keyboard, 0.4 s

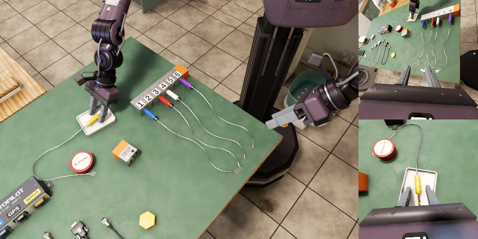R -311 737 516, -36 84 -41, -76 0 65, 38. L 207 547 355, -69 72 4, 53 46 71, 40. Camera 757, -4 83 55, 100 4 0

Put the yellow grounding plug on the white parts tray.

R> d3 r16 w3
